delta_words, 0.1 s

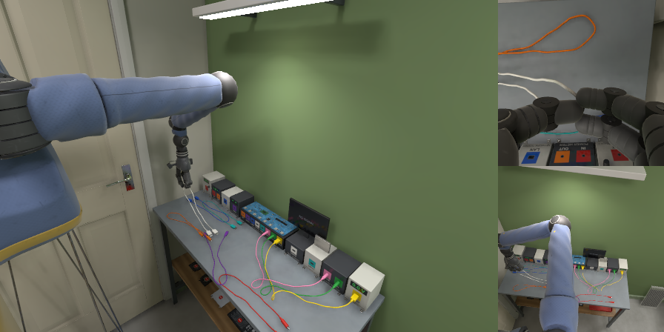R -338 660 1184, 0 100 -1, -57 0 82, 0, tips 0 -9 159, 15 4 160, -15 5 160. Base. Camera 814, 1 41 91, 100 -1 0

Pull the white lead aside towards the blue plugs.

R left 16 down 35 away 16 tipaway 1 cw 8t500506496i500495497m500494497 B500500500
